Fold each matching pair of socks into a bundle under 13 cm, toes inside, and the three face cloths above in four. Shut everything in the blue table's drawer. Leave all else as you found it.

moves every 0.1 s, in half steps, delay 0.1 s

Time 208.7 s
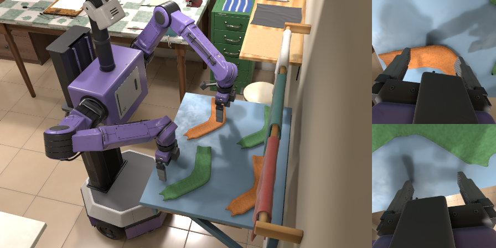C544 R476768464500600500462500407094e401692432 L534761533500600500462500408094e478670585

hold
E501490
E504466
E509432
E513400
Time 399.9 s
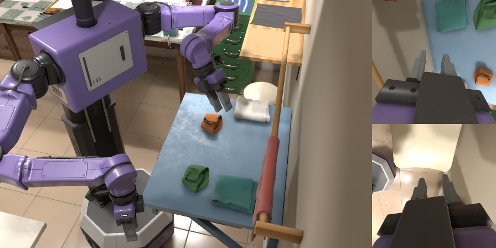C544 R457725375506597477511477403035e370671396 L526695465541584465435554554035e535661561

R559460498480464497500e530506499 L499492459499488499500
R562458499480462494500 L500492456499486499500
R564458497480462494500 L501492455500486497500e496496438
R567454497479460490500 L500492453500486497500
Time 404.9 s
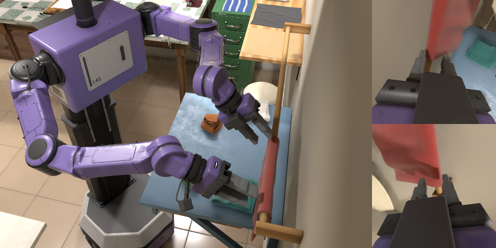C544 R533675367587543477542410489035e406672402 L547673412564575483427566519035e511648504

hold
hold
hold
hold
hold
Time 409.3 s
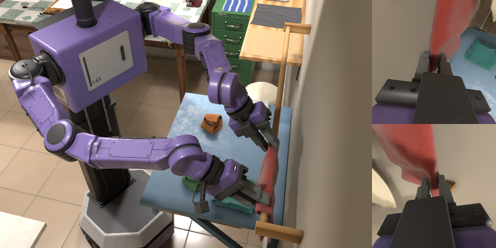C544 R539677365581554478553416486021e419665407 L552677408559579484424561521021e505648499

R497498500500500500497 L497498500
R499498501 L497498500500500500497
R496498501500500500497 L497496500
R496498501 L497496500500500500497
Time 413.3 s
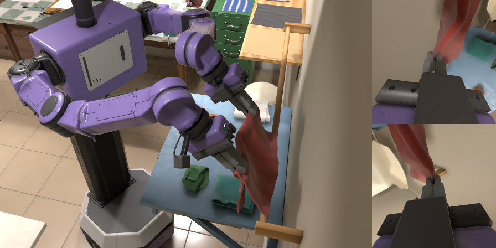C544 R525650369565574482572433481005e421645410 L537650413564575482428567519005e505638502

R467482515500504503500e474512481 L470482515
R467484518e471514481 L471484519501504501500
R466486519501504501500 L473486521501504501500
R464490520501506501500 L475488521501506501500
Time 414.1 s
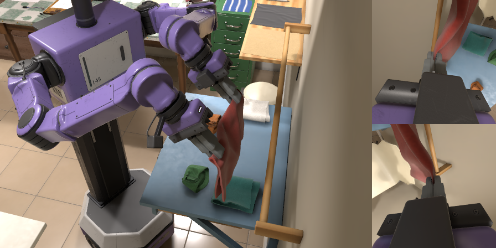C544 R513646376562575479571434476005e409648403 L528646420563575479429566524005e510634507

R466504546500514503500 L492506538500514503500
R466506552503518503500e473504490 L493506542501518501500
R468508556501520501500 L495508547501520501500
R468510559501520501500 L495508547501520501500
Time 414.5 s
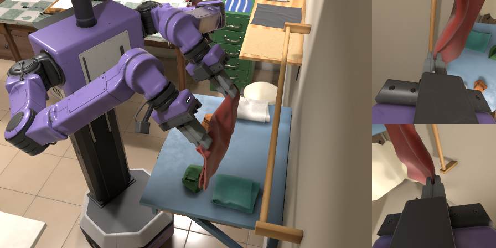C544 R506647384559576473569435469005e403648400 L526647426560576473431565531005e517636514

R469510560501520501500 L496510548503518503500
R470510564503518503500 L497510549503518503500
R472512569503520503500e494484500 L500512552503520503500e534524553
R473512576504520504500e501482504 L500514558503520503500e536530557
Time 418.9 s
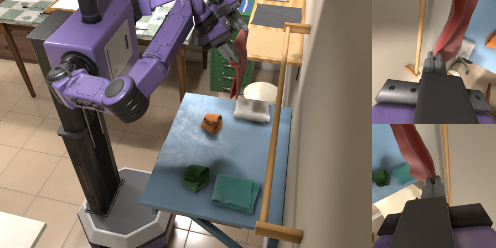C544 R534653473559579485577439481005e460638413 L546653519560579485424562519005e508647602

L498500494
hold
R500498500
hold
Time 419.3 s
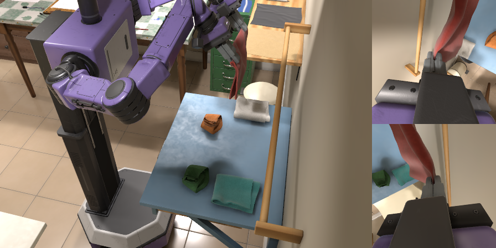C544 R534653473559579485577439481005e460638413 L546653518560579485424562519005e508647602

hold
hold
hold
hold
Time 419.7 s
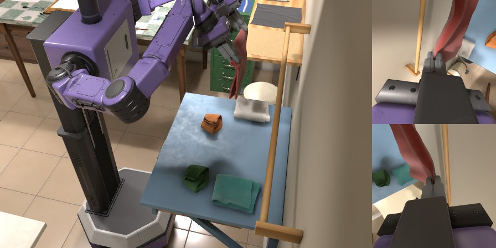C544 R534653473559579485577439481005e460638413 L546653519560579485424562519005e508647602

R500504500 L500504500
R500514500e500514500 L500514500e500514500
R500530500e500530500 L500530500e500530500
R500544500e500544500 L500544500e500544500
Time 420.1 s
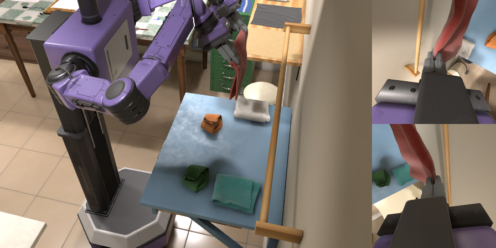C544 R534654473559579485577439481005e460638413 L545655519560579485424562519005e508648602

R500556500e499552498 L500556500e501552502
R500558500e499552498 L500558500e501554502
R500554500e499550498 L500554500e501552502
R500548500e500548500 L501548502e501548502
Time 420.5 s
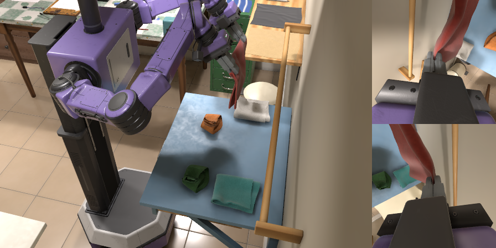C544 R534664473559579485577439481005e460647413 L546665518560579485424562519005e508657602

R498544501e500546500 L500544500e500546500
R498546501e500548500 L500546500e500546500
R500548500e500548500 L500548500e500546500
R500546500e500546500 L498546501e500546500
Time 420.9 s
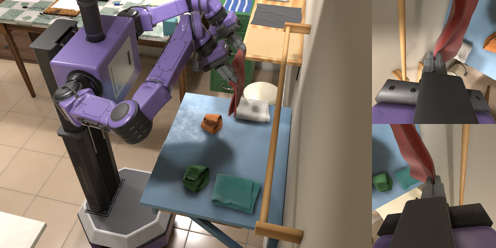C544 R534673473559579485577439481005e460655413 L546673518560579485424562519005e508665602

R500544500e500546500 L498544501e500546500
R500546500e500546500 L500546500e500546500
R500544500e500546500 L500546500e500546500
R500546500e500546500 L500546500e500546500
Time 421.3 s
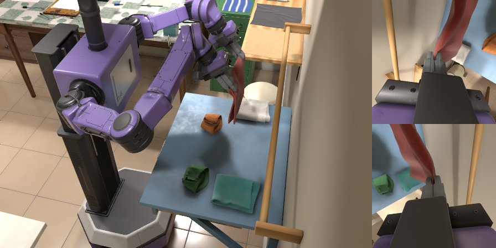C544 R534681473559579485577439481005e460664413 L545682519560579485424562519005e508674602

R500544500e500546500 L500544500e500544500
R498540501e501544502 L500540500e500542500
R498530501e501538504 L500530500e499538496
R500516500
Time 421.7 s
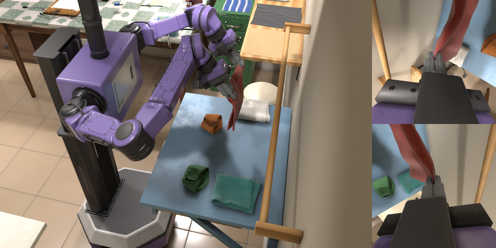C544 R534689473559579485577439481005e460672413 L546690519560579485424562519005e508682602

R500506500
L498500501
hold
hold
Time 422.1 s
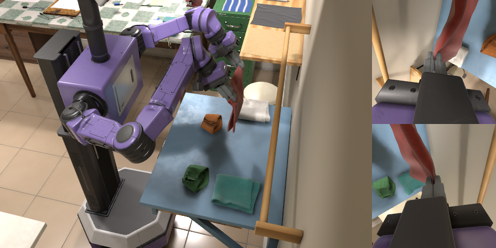C544 R534690473560579485577439481005e460675413 L546691519560579485424562519005e508685602

hold
hold
hold
R507512496 L507512496
R517524493501500502500 L517524493501500502500
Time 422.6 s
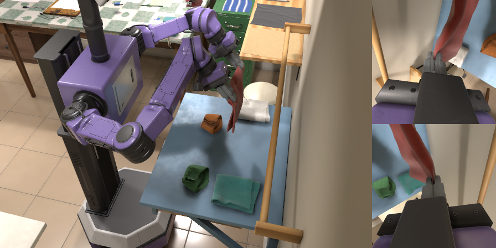C544 R534690473559579485577439481005e460675413 L546691519560579485424562519005e508685602

R524536489 L526536489
R528542488501502502500 L532540487501502502500
R531546485501502502500e510534499 L534544487501502502500e507536488
R531546485 L534546487501502502500e507538488
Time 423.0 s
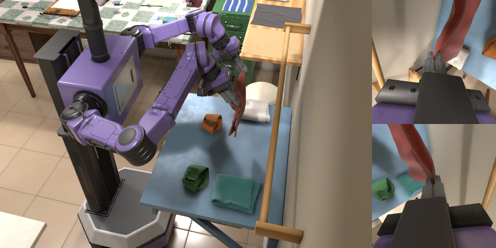C544 R538696471558580485577440480005e461678413 L549696517559580485423561520005e509688601

R533550485501500502500 L536550486501500504500e507536486
R535552484501500502500 L538550486e506532484
R537554484501502504500 L537552484501502502500e507534486
R537554484e507520502 L540552485501502502500e504534484
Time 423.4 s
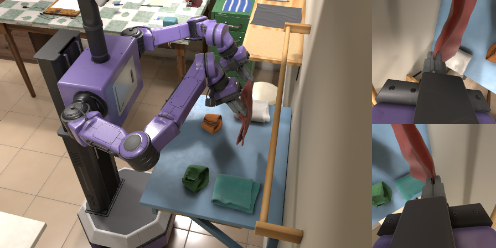C544 R544705468557581485578441480005e463685413 L556705514557581485422559521005e510694598

R538554486e510530506 L540554485e502534485
R538554486501500502500e510534506 L542552487499500502500e504528482
R538552486e511536510 L540552487e502532483
R541550485e508530508 L542550487
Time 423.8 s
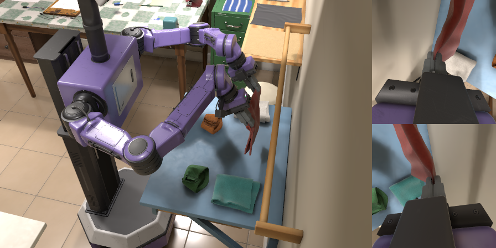C544 R551714466556582485579442479005e465690414 L563714512556582485421558522005e511700595

R544550486e514528515 L544550486
R548550487 L548550487
R550550487 L552550486
R552552486 L552550486
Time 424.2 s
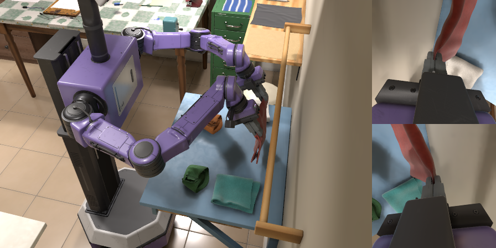C544 R559723463555582485579443478005e467695417 L571724509555582485421557521005e511705592

R544548488 L544548486e502520475
R533542491 L531544492e501520481
R514534496 L514536496500500500500e498516494
R496528501500500500500 L496528501e497514505
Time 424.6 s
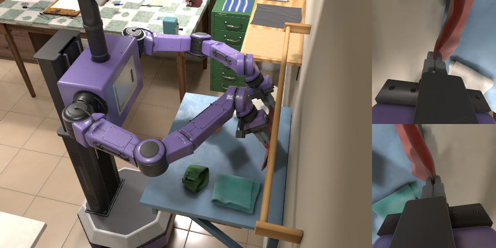C544 R567733461555582485579443478005e469699420 L580733507555582485421557521005e511708587

R481524505501500502500 L481522505501500502500e497512511
R473522507501500504500 L473522507501500504500
R467522509502500506500 L467522509502500506500
R465524509502500506500 L465524509502500506500
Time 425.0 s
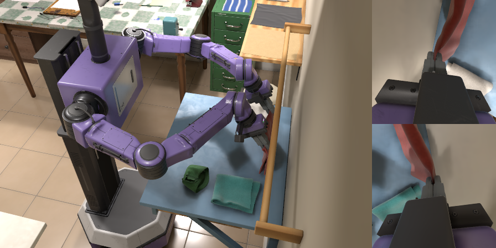C544 R565737462555582485579443478005e469701419 L578737508555582485421557522005e511711589

R465526509502500506500e488516487 L466526511502500506500
R465530509e488518487 L466530511502500506500
R463534510502500506500 L466532511
R463536510 L463536510502500506500e492520517
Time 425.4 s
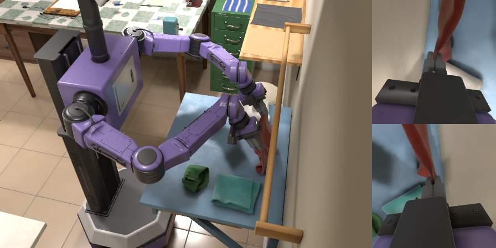C544 R559742463552584486581446478005e467703417 L572742509552584485419554522005e510712593

R461536510502500506500 L461536510e491520519
R462536512 L461536510502500506500e491518519
R461534510502500506500 L461536510e491514519
R463534510 L463534510502500506500e492512517
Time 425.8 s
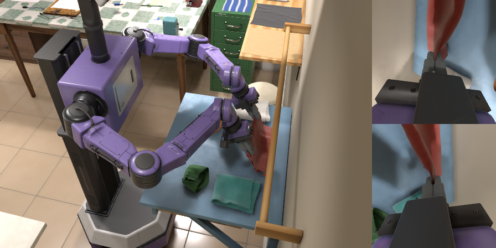C544 R552748465550585486582448477005e464706414 L565748511550585486418552523005e508715596

R465534509502500506500 L465534509502500506500e492514515
R467534509502500506500 L465532509502500506500
R467532509502500506500 L467532509502500506500
R468532511502500506500 L467532509
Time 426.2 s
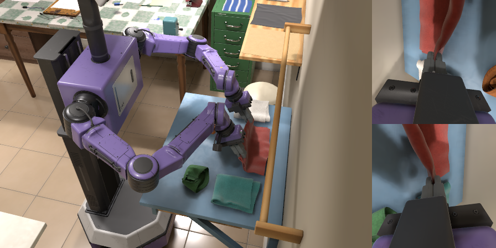C544 R546755467548587487584451477005e462708412 L558754513548587487416549523005e506718599

R468530511502500506500 L469530508502500506500
R469528508502500506500 L470530510
R471526508e493514496 L471528508502500506500
R473526507501500504500e493514496 L473526507
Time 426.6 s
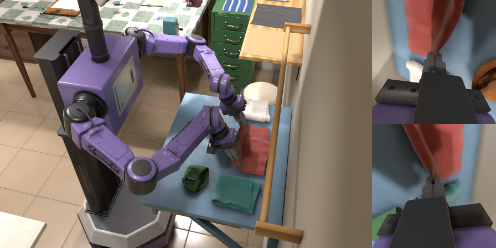C544 R540760469545588488585453476005e461709411 L553760514545588487415547523005e505719602

R473524507501500504500e493514496 L473524507501500504500
R473524507e493512496 L473524509501500504500
R473522507 L473522507
R475520507501500502500 L475520507
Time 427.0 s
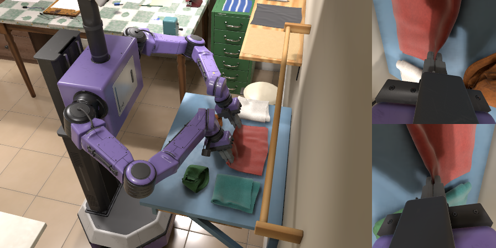C544 R535765470543589488586455476005e459711410 L548765516543589488414545524005e504721604

R479518506501500504500 L479516506501500502500
R483514505 L483514505e493512504
R488510503 L488510503e494510502
R494504502
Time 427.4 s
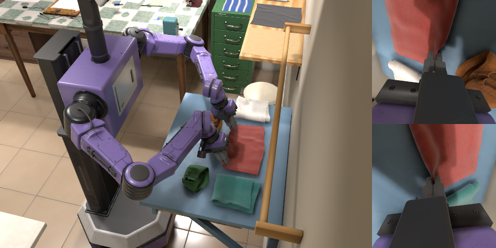C544 R531768471542590489587456476005e459713409 L544768517543590488414544524005e503722606

hold
hold
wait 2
R496498501502500506510 L496500501502500508510
R492496502503500512515 L492498502504500514515
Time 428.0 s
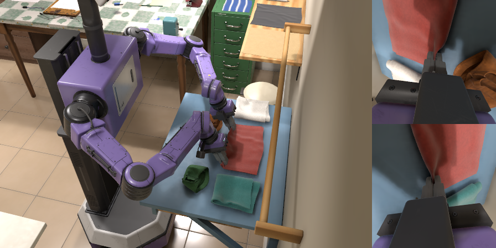C544 R530768471542590489587456476005e458713409 L543768517543590488414544524006e502723606

R488496503504500515500 L490496503504500515500
R487496506504500515500 L488494503504500515500
R485496506504500515500 L485496504504500515500
R483496505504500514500e502498501 L485496504506500515500
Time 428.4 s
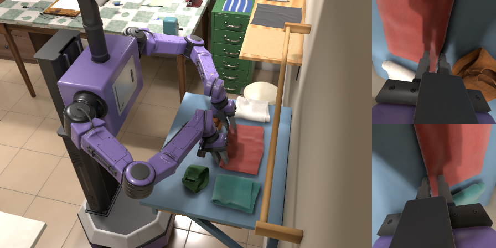C544 R529768472535593490590464475020e459711410 L541768517535593490410537524021e503721605

R481496505504500514500 L483496505506500513500
R481498505504500514500 L485496504504500514500
L488498503
R494500502
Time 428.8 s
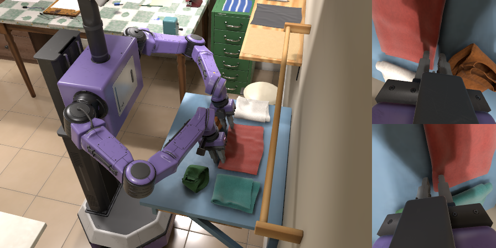C544 R525767472527596493593472474020e460711410 L538767518527596493407528525021e504720604

hold
R498500501
hold
R500496500 L500496500
R499484498 L500482500501496502500
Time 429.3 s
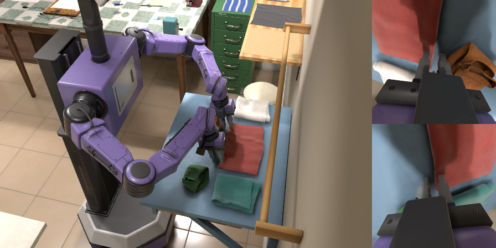C544 R525767473525597493593474474020e460710410 L538767519525597493407526525021e504719604

R499470496 L500466500501490504500e508486492
R496454493 L499450498501486504500e511478487
R495446491e496478493 L498444499502482506500e513470488
R495446491 L499446498502480506500e515464486
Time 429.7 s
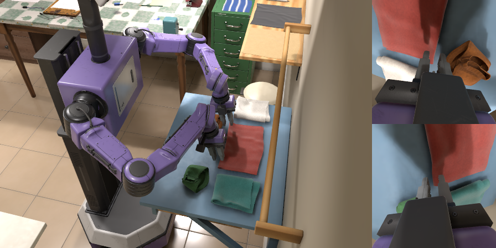C544 R524761472525596493593474474020e460708409 L538761518524597495405524520021e505717603

R495448489 L499454498502478506500e514470482
R493452481500502500500 L500464494502476506500e513472480
R486456473500504500500 L501472487500474506503
R475458461499508498500 L501478481498472507500
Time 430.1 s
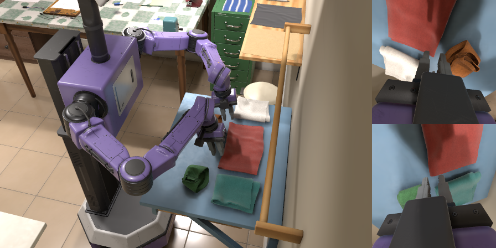C544 R523752469525596493593474474020e458704407 L538753518520598498402520506021e508711600

R468456451499510496503 L501482473496470507500
R457458439498514494500 L503482466496468507500
R450458430496516493504e434480454 L504484460496466507504e511486456
R446460421495518491500e423484452 L506484453494464508500
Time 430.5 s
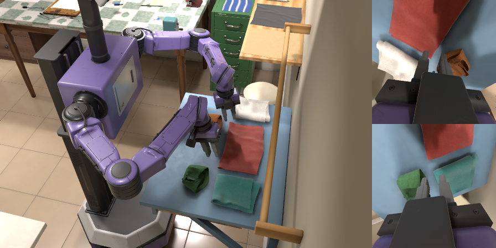C544 R517744460528596491590471468024e451699401 L538749513516599500402516487028e510707595

R441462418495520491500e415488454 L505486449491462506503
R439466417496522493500 L506488445491462505500
R437470420494522493504 L506490445490462503503
R438474423494522493500 L506492445492462502500
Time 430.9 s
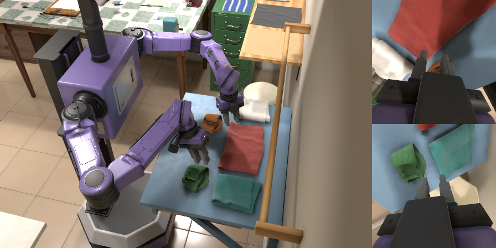C544 R507738446532594485583465458028e436696392 L539747503512599499407511464034e512704586

R440478429494520493500 L508492444492462502500
R445484440494518493500 L506496445492462502500e501490448
R449490449494516493503 L506496447492464500503e499494451
R454494459497514495500 L505502449493464498500e497498451
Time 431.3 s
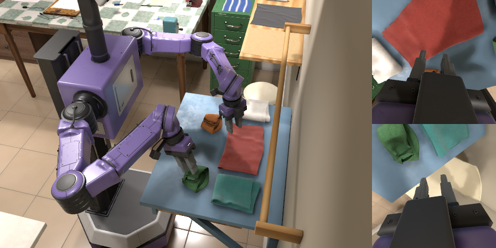C544 R496734434534591478576459450031e420694388 L541746493511599497419507442037e512701577

R456498466497514497500 L505506449495464497500e495496450
R458498474497512497500 L504514445495464497500e492500446
R468500482 L504518447497466497500
R483500490498504499500 L502516462498476499500
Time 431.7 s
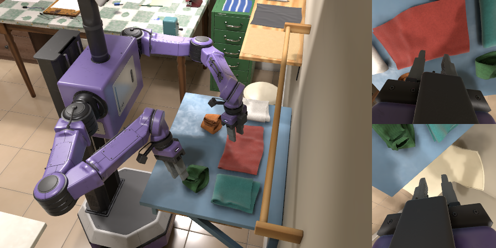C544 R488733428535590473570456445031e408695387 L542748484513599497434506425037e512701567

R495500495498502501503
hold
hold
hold
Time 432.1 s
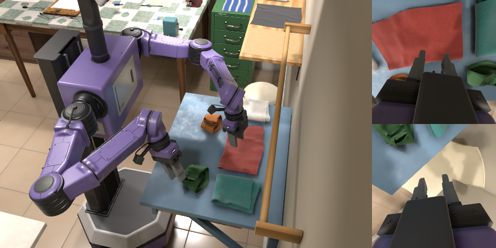C544 R487733427535589472570455444034e405695387 L542749480513599497440506420037e511701562

R500500500
hold
hold
hold
L499506490500492500500
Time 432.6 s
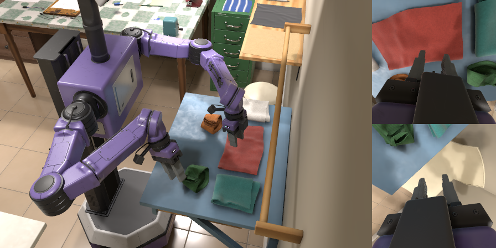C544 R487733427535589472570455444034e405695387 L542749480514599497440506420037e511701562

R500500500 L500512477500484500503
L501518465500476500500
L502522460501472498500
L503524458501468498500
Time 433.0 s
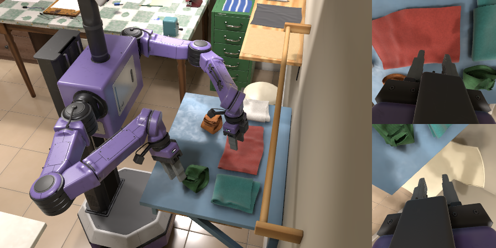C544 R487733427535589472570455444034e406695387 L542751477513599498446506416040e509701558

L503526456499468498500e475510436
L501526458500470500500
L500530463500474500503
L500530469500480500500
